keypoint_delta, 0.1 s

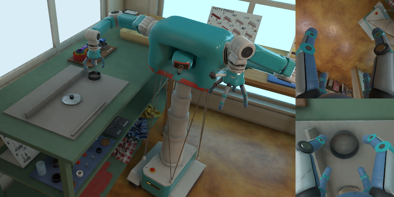R -273 905 1569, 0 100 0, 36 0 -93, 92, tips 0 -53 123, 53 0 123, 0 53 123, -53 0 123. L 359 620 902, 0 100 -1, -83 0 55, 126, tips 0 73 123, 73 0 123, 0 -73 123, -73 0 123. Base. Camera 987, 4 58 81, 100 -7 0

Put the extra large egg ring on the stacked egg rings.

R500506499497500504501500496t500499500i500500500m500501500r499500500 L500500500500500500500500500 B500500500
